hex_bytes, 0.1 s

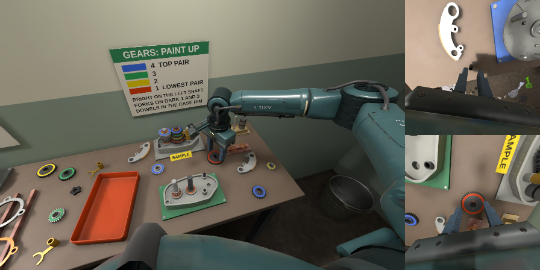R 49 458 393, 0 100 0, -65 0 76, 49. L -762 447 -15, -1 100 0, 98 1 -20, 22. Base. Camera 496, 0 69 72, 100 0 0

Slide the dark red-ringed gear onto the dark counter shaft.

80080080D800800800566800800800800800800CDA800800800
